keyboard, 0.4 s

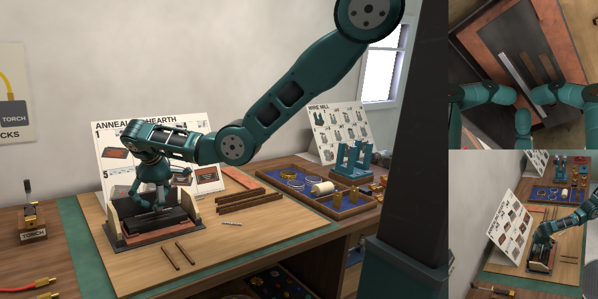R -189 447 846, -7 100 1, -48 -2 -88, 19, tips 0 -18 137, 16 9 136, -16 9 136. Base. Camera 1320, 1 30 95, 100 -3 0

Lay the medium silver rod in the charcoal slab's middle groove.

> d8 r30 w14 i1 q4 z3 thumb 0 -2 0 index 1 1 0 middle -1 1 0
